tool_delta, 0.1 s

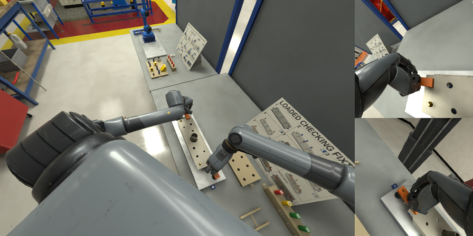R 179 634 138, 0 100 -1, -77 0 -64, 24, tips 17 28 123, 25 68 124, 6 68 124, -13 41 62. L 54 636 475, -1 100 0, -54 -1 -84, 24, tips 17 -27 123, 25 -68 124, 6 -66 123, -13 -41 62. Base. Camera 729, 0 83 55, 100 0 0

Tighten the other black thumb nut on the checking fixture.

R499501500500500550485t503528490i499485496m500485495r500500497 L500498499501501549486t503471489i499516496m500512496r500500497 B500500500
